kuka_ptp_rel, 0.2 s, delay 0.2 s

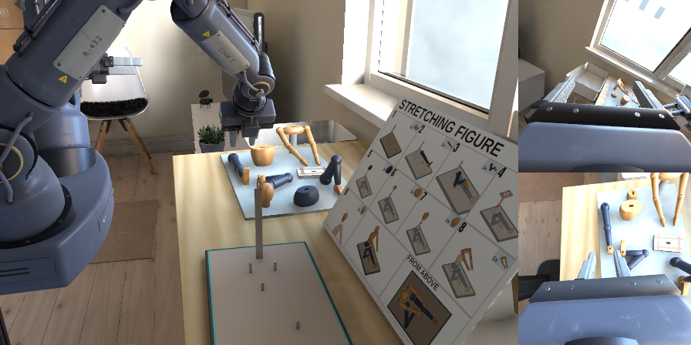R joints -17 48 7 93 23 36 93, 472 103 135, -2 63 -78, 100 2 -1, 33. L joints 96 0 -10 145 87 91 34, 231 434 263, 98 20 -9, 21 -92 32, 110. Torso joints 475. Base. Camera 317 -891 462, 18 91 -38, 98 -20 -2

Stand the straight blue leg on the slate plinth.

R: PTP_REL {A1 -0.36, A2 1.30, A3 -0.06, A4 -0.62, A5 -0.05, A6 -0.56, A7 -0.08}
